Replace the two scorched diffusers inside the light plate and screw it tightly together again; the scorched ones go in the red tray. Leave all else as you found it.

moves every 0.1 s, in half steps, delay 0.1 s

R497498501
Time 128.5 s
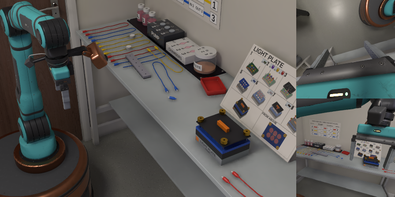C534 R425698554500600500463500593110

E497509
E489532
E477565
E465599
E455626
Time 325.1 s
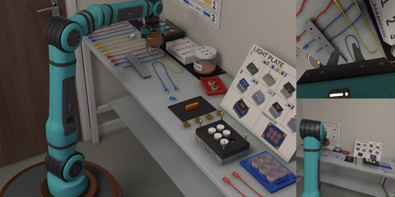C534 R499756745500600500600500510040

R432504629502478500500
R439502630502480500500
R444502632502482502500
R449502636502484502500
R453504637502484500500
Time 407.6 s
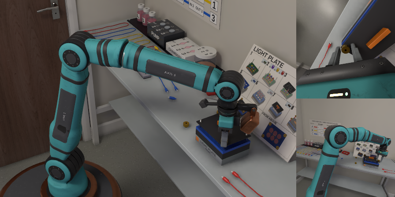C534 R561749556500600499511501599034

R498498500502374500500
R498496501500374500500
R497496501500374500500
R499496502500374500500
R498498501500374500500
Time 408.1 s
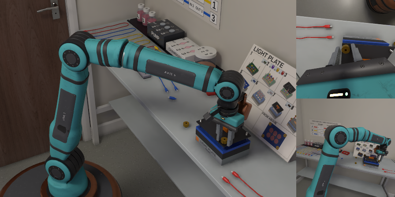C534 R562749556500600500421500562034

R498498501500374500500
R496498501500374500500
R496496500500374500500
R498496502500402500500
R497496501500446500500
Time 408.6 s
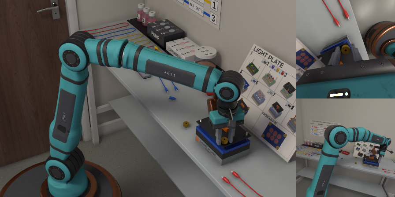C534 R561749556500600500406500465034

hold
hold
hold
R499498502500514500466
R499498502500534500500
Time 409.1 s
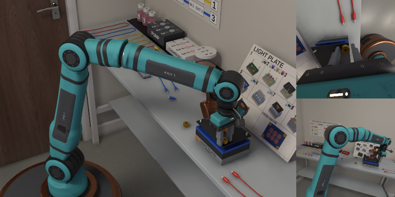C534 R561749556500600500417500444034

R497498501500570500500
R497498501500600500500
R497498501500620500500
R498498502500626500500
R498498502500626500500
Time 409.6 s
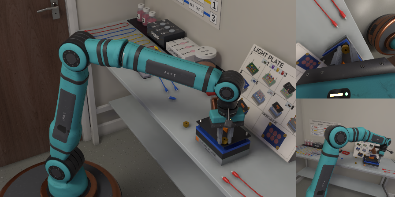C534 R561749556500600500400500499023

R498498500500626500500
R498498501500626500500
R498498501500626500500
R499498501500626500500
R499498502500626500500
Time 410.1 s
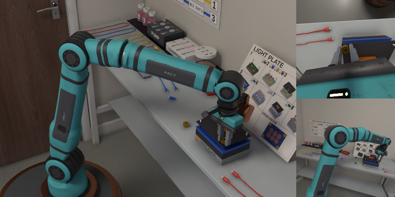C534 R561749556500600500447500585023

R499498502500626500500
R498498500500626500500
R498498500500626500500
R498498501500626500500
R498498501500626500500
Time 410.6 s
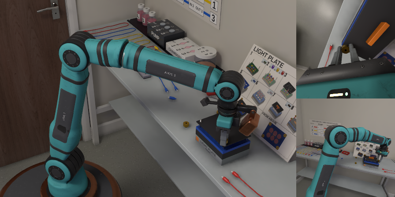C534 R561749556500600500535500594023

R498498501499626498500
R500498500498626499500
R498498499500626500500
R498498499500626500500
R498498500500626500500
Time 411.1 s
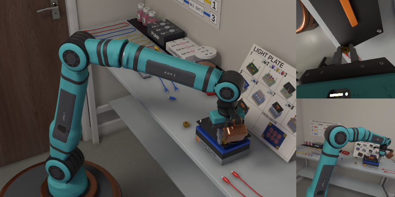C534 R561749556500600500600500510023

R498498500500626500500
R498498501500626500500
R498498501500628500500
R497498500500628500500
R497498500500626500500
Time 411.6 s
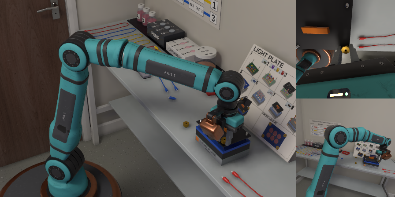C534 R561749556500600500560500420023

R497498501500626500500
R498498500500598500500
R498498500500554500500
hold
hold
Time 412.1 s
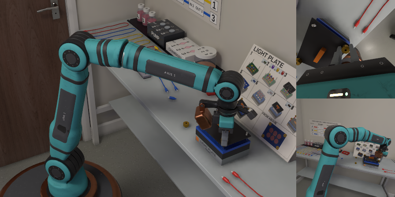C534 R562749556500600500480500402023

hold
R498498500500486500510
R498498500500466500500
R498498500500430500500
R496496502500400500500
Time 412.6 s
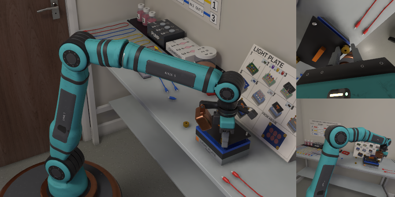C534 R562749556500600500488500401033

R496496502498380500500
R498496502498376500500
R497496501500374500500
R497496501500374500500
R497498500500374500500
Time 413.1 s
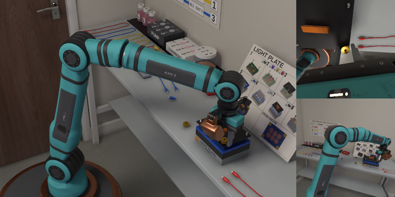C534 R562749556500600500577500437033

R497498502499374498500
R498498501499374498500
R498496502500374500500
R498496500500374500500
R498496501500374500500
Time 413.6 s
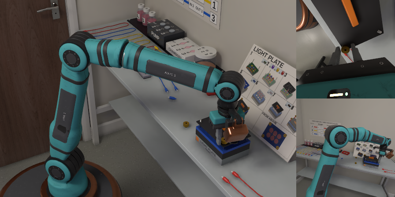C534 R562749556500600500595500533033

R496498500501374498500
R496496502501374498500
R497498500500374500500
R498496501500374500500
R498498501500374500500
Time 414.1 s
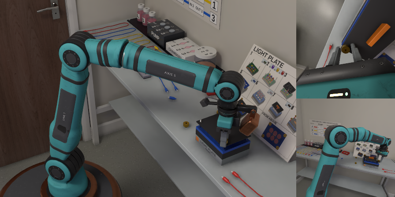C534 R561749556500600500522500598033

R498496502500374500500
R498496502500374500500
R498496501501374498500
R497498501503374499500
R497498500500374500500
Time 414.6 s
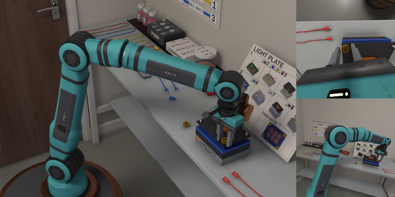C534 R562749556500600500428500570033

R498498501500374500500
R498496501500374500500
R496496501500374500500
R498496500500374500500
R498498502500402500500
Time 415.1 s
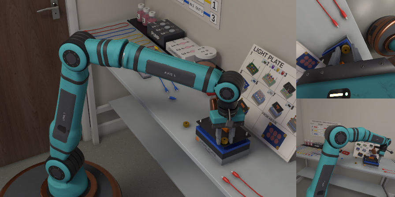C534 R561749556500600500403500475033

R497496501500446500500
hold
R497496501
hold
R497498501500500500467
R497498501500508500500
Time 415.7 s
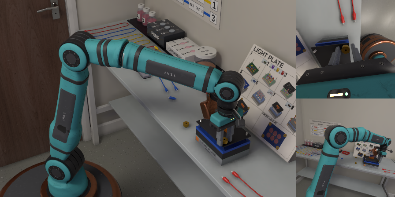C534 R562749556500600500417500444033

R497496501499522502500
R497496501499552502500
R497496501500588500500
R497498501500614500500
R498498501500624500500
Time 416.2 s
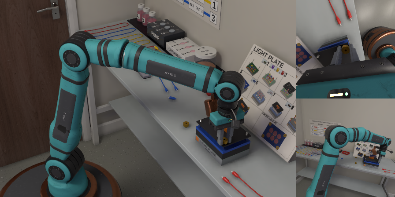C534 R561749556500600500404500471024

R498498502500626500500
R498498502500626500500
R499498503500626500500
R498498501500626500500
R498498501500626500500
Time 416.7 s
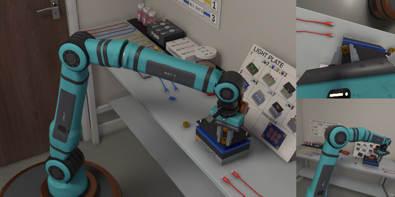C534 R561749556500600500425500566024

R499498502500626500500
R499498502500626500500
R500498502500628500500
R500498500500626500500
R500498500500626500500
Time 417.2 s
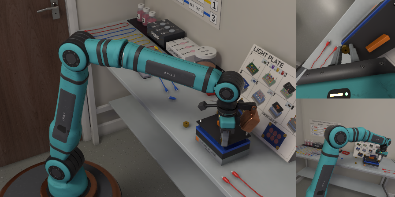C534 R561749556500600500517500599024

R500498500500626500500
R500498500500626500500
R500498500500626500500
R500498500500626500500
R498498499500626500500
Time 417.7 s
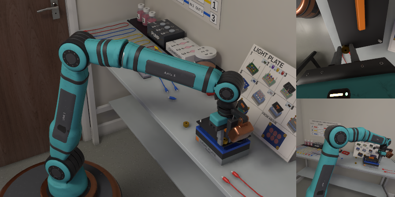C534 R561749556500600500593500538024

R498498500500626500500
R498498500500626500500
R498498500500628500500
R497498499500626500500
R497498500500626500500
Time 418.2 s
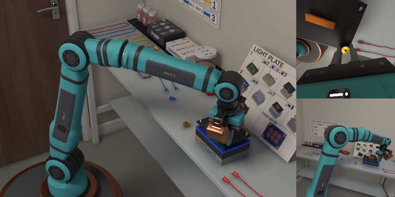C534 R562749556501600500580500441024

R497498500500626500500
R497498501500626500500
R497498501500614500500
R498498500500572500500
R498498500500532500500
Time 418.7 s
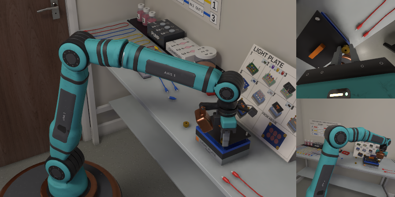C534 R562749556500600500493500400024

hold
hold
R498498500500484500510
R498498500500466500500
R498498500500430500500
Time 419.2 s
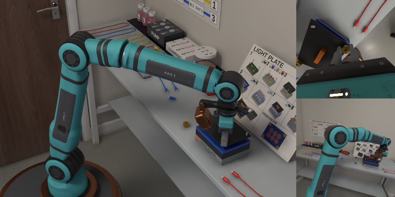C534 R562749556500600500482500402024

R496496502500400500500
R496496502500380500500
R498496502500374500500
R497496501500374500500
R497496501500374500500
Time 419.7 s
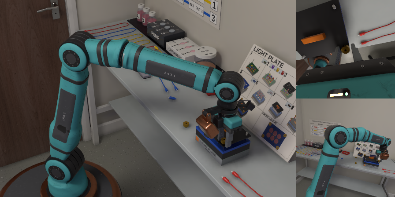C534 R561749556500600500555500417034

R496496501499374499500
R498498501499374498500
R498498501499374498500
R498498500500374500500
R496496502500374500500
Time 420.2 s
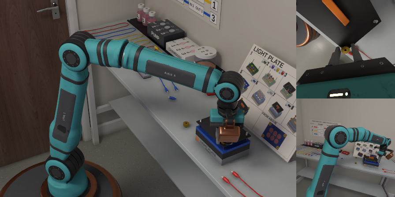C534 R562749556500600500600500503034

R498496501500374500500
R497496501501374498500
R497498500501374498500
R496498501500374500500
R497496502500374500500
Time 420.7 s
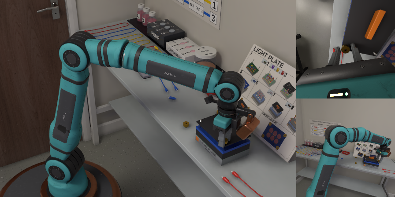C534 R562749556500600501550500587034

R498496501500374500500
R498496500500374500500
R498498500500374500500
R498498501501374498500
R497498501501374498500
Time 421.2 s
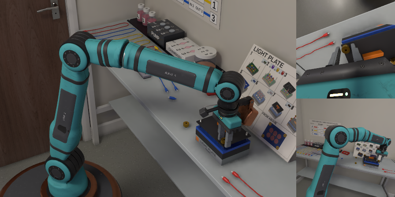C534 R561749556499600500452500588034

R497496500500374500500
R498496501500374500500
R498496501501374502500
R498498501500374500500
R498498502500374500500
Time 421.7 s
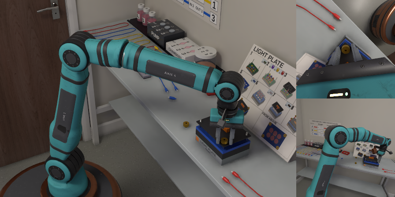C534 R562749556500600500401500515034

R498498502500402500500
R497496501500446500500
R497496501500482500500
hold
hold
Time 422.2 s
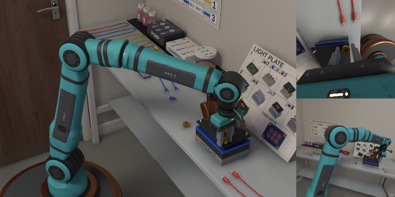C534 R562749556500600500417500444034

R497498501500504500466
R497498501500516500500
R497496501500534500500
R497496501500570500500
R497496501500600500500
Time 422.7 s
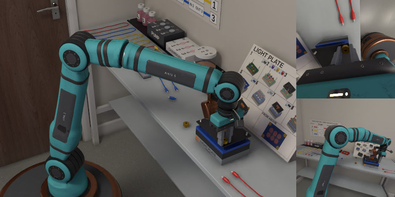C534 R561749556500600500413500451023

R497496501500620500500
R498496502500626500500
R498496502500626500500
R498496502500626500500
R498496501500626500500
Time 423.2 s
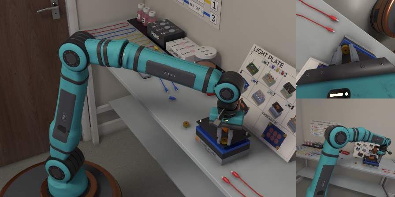C534 R561749556500600500408500539023

R498496501500626500500
R499496501500626500500
R499496502500626500500
R499496502500626500500
R500496500500626500500
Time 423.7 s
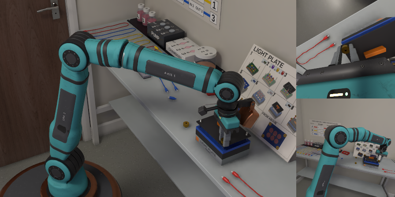C534 R561749556500600500485500599023

R498496500500626500500
R498496501500626500500
R498496501500626500500
R500496500500626500500
R500496500500626500500
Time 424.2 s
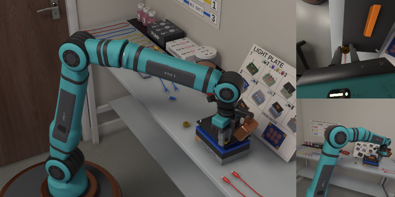C534 R561750556500600500576500565023

R500496500500628500500
R498496499500628500500
R498496500500626500500
R498496500500626500500
R498496501500626500500
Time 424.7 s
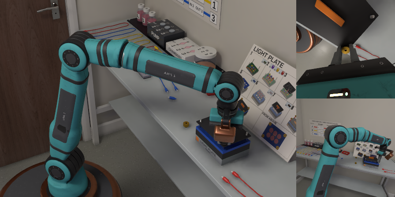C534 R561750556500600500598500478023

R497496499500626500500
R497496500500626500500
R497496500500626500500
R497496501500626500500
R498494500500598500500
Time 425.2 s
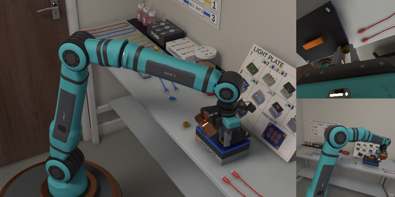C534 R562750556501600500523500403023

R498494500500554500500
hold
hold
hold
R498494500500486500510
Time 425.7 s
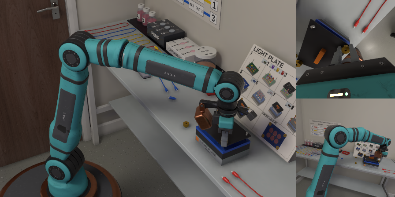C534 R562750556500600500479500402023

R498494500500468500500
R498496500500432500500
R498498502500400500500
R496498502500380500500
R496498501500374500500
